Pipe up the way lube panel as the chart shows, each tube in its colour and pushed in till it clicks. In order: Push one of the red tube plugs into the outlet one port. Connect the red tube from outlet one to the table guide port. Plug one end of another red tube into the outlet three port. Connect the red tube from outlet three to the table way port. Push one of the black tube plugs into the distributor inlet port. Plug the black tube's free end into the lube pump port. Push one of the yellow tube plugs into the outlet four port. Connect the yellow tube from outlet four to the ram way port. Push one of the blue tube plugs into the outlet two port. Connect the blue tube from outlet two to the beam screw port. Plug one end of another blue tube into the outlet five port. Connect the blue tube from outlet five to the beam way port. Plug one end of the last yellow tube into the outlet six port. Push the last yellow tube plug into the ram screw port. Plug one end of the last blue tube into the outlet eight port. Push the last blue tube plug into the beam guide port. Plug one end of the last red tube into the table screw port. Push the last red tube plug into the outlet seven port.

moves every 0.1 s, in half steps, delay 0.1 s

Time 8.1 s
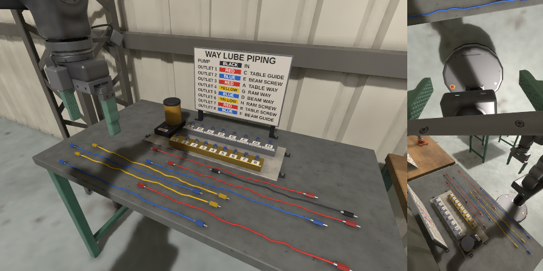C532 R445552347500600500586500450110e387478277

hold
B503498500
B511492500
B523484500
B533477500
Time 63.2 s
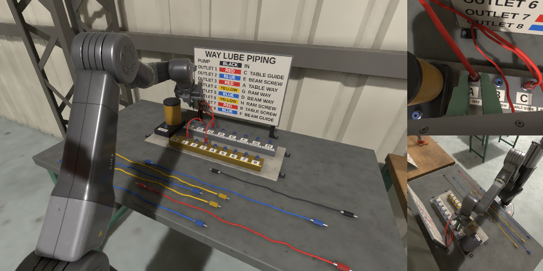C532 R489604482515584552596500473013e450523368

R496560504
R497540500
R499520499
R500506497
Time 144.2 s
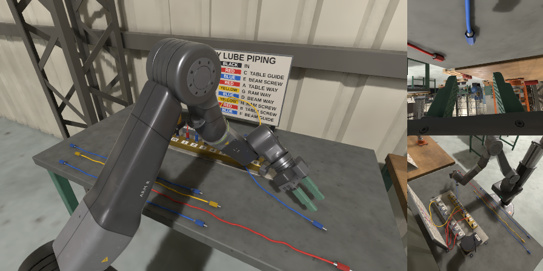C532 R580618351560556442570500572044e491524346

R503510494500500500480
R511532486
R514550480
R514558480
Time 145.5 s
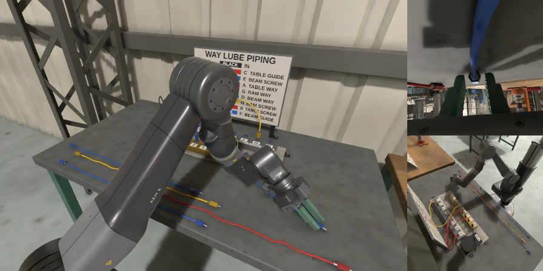C532 R584634347560556442570500572024e500532348

R497498500
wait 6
R497498500
hold
hold
hold
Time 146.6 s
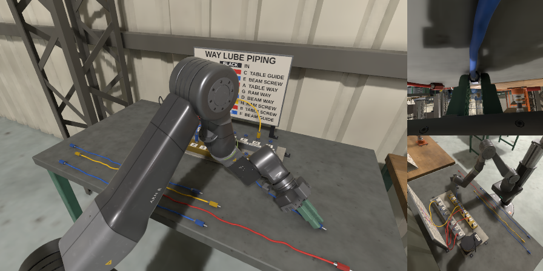C532 R584634347560556442570500572013e500532348

R494476506
R490452513501502501500
R488432522507504501500
R487422526514508502500
R487418529523514502500
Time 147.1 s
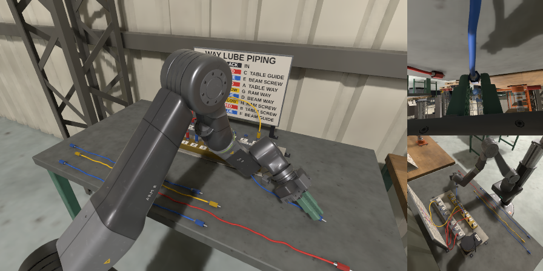C532 R582624351558558443571498570013e493525346

R485420533528518505500
R480426542530520506500
R477432550530520506500
R475442559531520505500
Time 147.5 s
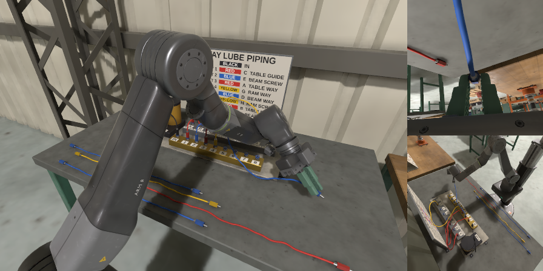C532 R579607359548572450580487558013e485518343

R472452564531518505500
R469464567530518506500
R468472572530520506500
R467482576531520505500
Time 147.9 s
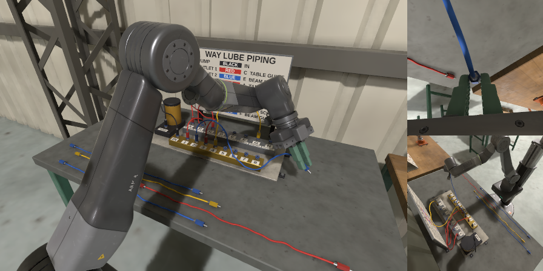C532 R573598373539584462588479542013e481517344

R465488577531518505500
R467490576531518505500
R467490576531520505500
R465490577533520506500
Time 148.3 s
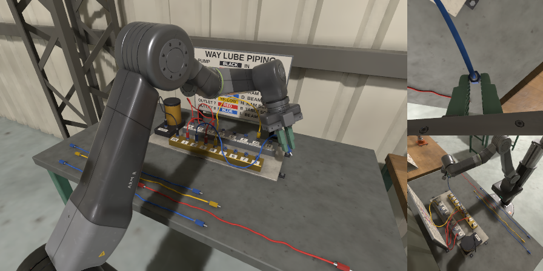C532 R567596388532591475593475526013e480517346

R467490576533518506500
R467490576531518505500
R467490576531518505500
R465492577531518505500
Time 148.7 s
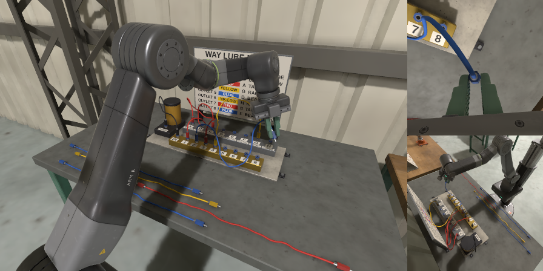C532 R559593408525597495597475503013e477518350

R465492574531518508500
R465490574533520506500
R467490576531520505500
R465490577531518505500
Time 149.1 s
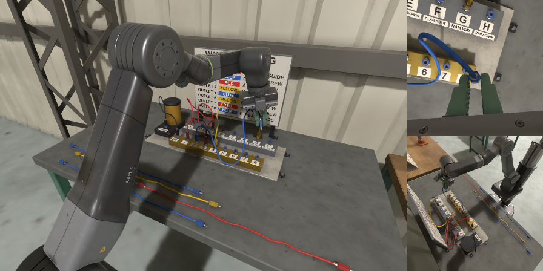C532 R551592425522596515597481484013e474518352

R465492577533518506500
R465496574531518505500
R465502574531518505500
R466516573531518505500
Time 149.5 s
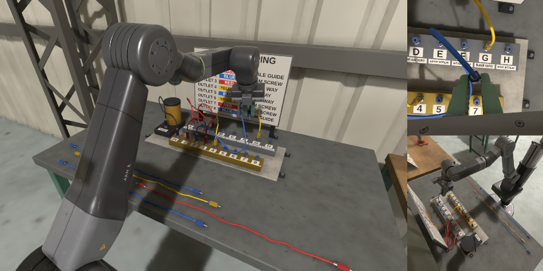C532 R545591440521593531594489469013e472518353

R469530567528518505500
R475550556521512504500
R481564543514506502500
R488574527507504501500
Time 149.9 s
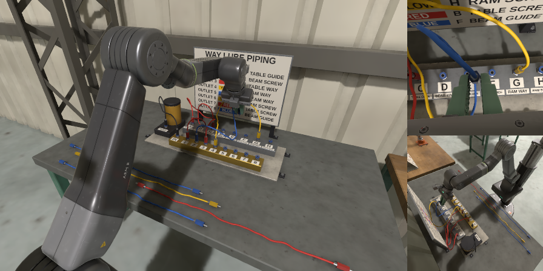C532 R538600456523585547590500456013e470522360

R492572514
R494560506
R497540503
R499520499
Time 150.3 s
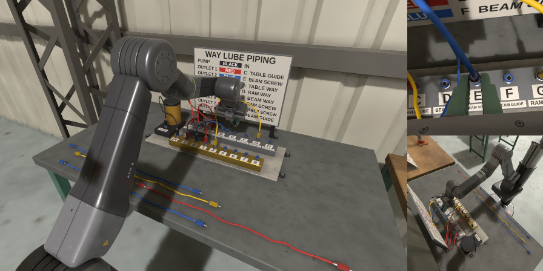C532 R537614459523584548589502454013e471526364

R499504499
hold
hold
R500500497
R500502497501500499500
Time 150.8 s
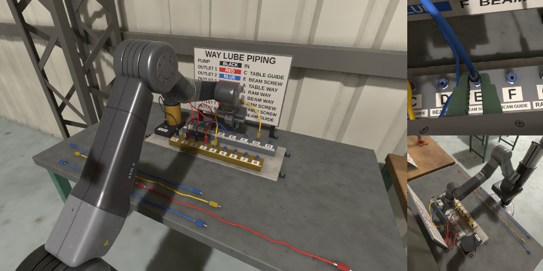C532 R537616459523584548589501454013e471526365

R500506497503500497500
R499508499
R499508499
R499510499
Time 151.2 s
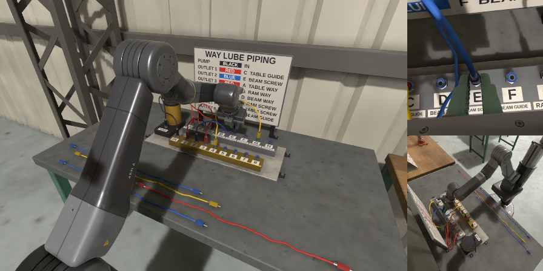C532 R537617459524584549589501455013e471527365

R499510499
R499510499
R500510497
R499512499
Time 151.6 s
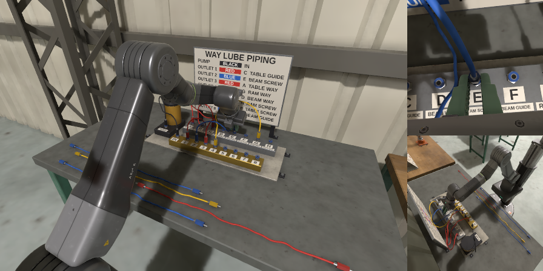C532 R537620459525583549589501454013e472527365

R499514499
R499516499
R499520499
R499522499
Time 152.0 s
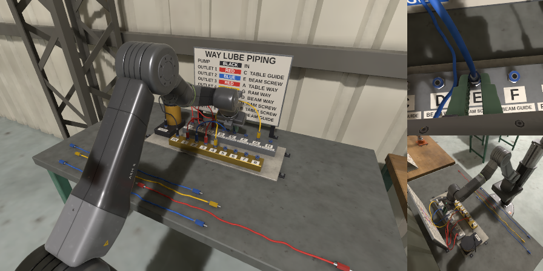C532 R537621459525583550589501454013e472528366

R499526499
R499526499
R499528499
R499532499
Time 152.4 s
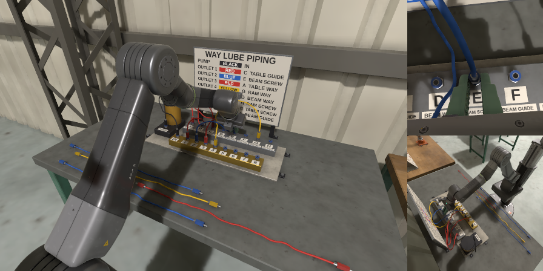C532 R537622459525582551589501455013e472528366

R500500500499500501500
hold
hold
hold
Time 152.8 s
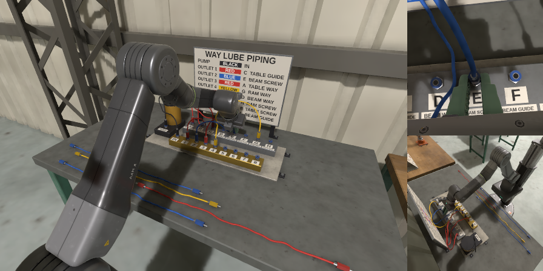C532 R537622459525583550589501455013e472528366

R500500500500500500500
hold
R499500499499500501500
R499496499
R499494499
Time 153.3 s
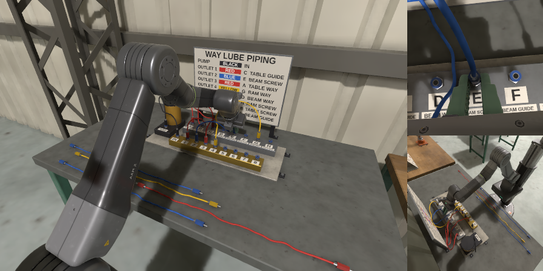C532 R537622459525583550589501454013e472528366

hold
hold
R500494497500500500511
hold
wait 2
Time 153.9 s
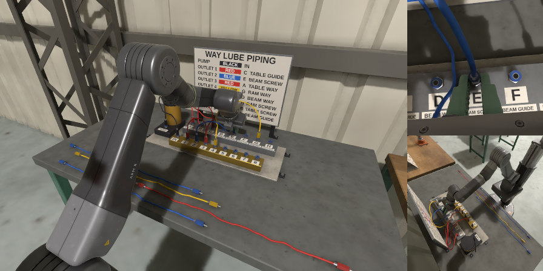C532 R537622459524584549589501454013e472528366

hold
hold
R496488493
R490462482
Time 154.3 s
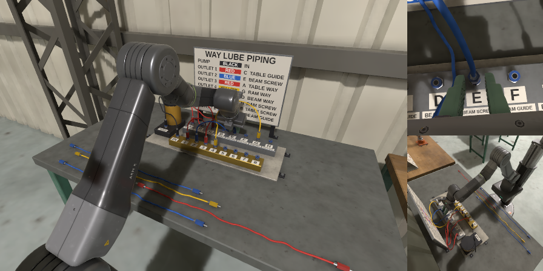C532 R537621459524583549589501454024e472527365

R487440476
R490430482499498499500
R494430489493496499500
R497434492487490496500
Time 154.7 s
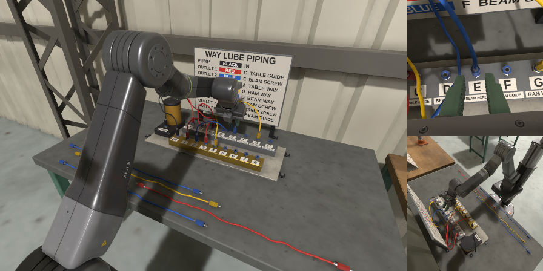C532 R535607455524584548590499456024e468521359

R494438489481484493500
R491442483474480492500
R485446475470480491500
R479456464471478489500
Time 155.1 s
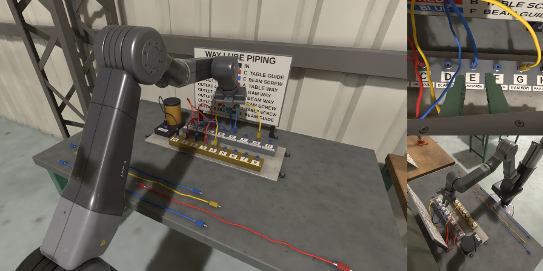C532 R533594452524590536594487470024e466519358

R472468457473478491500
R471480453470478491500
R470488450470478491500
R469494446471478489500
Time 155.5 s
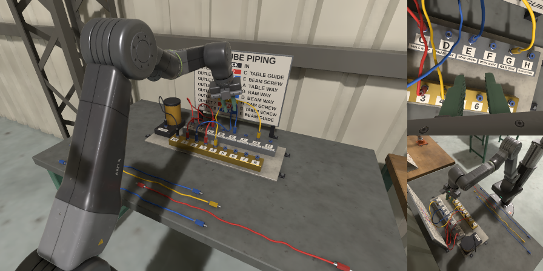C532 R527589442526595520597476490024e462516354

R468498447471480489500
R468502447470480491500
R469506448470478491520
R468508447470478491500
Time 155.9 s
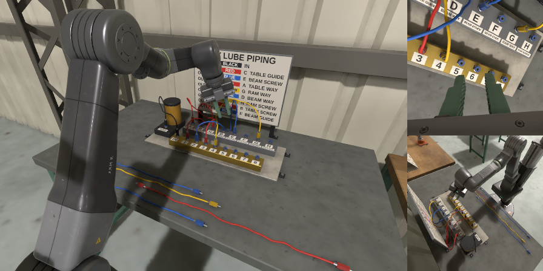C532 R521590432530595505595470509024e458513352

R468510447470478491500
R469510448471478489500
R469512448471478489500
R468514447470480491500
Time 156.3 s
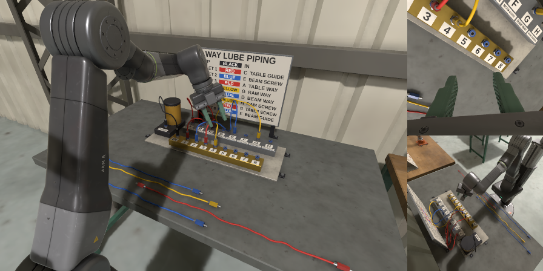C532 R513592419539591489588467535044e452509348

R469514448470480491500
R469516448473478491500
R469518448473478491500
R472520448470478491500
